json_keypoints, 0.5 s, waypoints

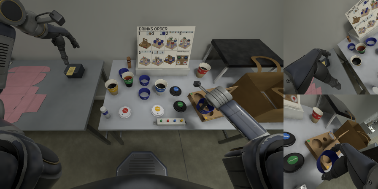R 408 -375 159, 0 1 -100, 59 -81 -1, 82, tips 15 -3 125, 24 93 126, 6 94 125, -10 43 56, -22 41 51. L 526 313 422, 0 0 -100, -100 0 0, 96, tips 15 12 123, 23 -106 124, 6 -106 125, -10 -40 66, -21 -39 60. Base. Head 0 56. Camera 104 0 721, 56 0 -83, 0 -100 0
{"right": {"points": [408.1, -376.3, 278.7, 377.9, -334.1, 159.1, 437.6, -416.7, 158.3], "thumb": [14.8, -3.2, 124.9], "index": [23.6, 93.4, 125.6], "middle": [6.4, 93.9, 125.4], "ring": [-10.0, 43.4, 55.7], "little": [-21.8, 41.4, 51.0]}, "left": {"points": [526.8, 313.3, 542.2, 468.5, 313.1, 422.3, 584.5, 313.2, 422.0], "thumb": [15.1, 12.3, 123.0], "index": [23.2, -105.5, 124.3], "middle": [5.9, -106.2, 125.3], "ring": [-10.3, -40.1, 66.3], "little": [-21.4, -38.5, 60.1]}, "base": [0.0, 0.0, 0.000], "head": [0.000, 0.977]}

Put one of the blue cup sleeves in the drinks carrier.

{"right": {"points": [420.1, -446.5, 235.1, 398.2, -408.4, 115.2, 442.3, -483.8, 115.0], "thumb": [15.2, 9.8, 126.2], "index": [22.9, 85.3, 126.4], "middle": [6.3, 87.8, 125.2], "ring": [-10.1, 43.7, 55.5], "little": [-21.4, 41.4, 51.0]}, "left": {"points": [526.6, 313.6, 542.2, 468.4, 313.5, 422.3, 584.4, 313.5, 422.1], "thumb": [15.1, 12.0, 123.1], "index": [23.1, -105.7, 124.2], "middle": [6.0, -106.2, 125.3], "ring": [-10.5, -39.5, 66.7], "little": [-21.0, -38.5, 59.9]}, "base": [0.1, 0.2, 0.000]}
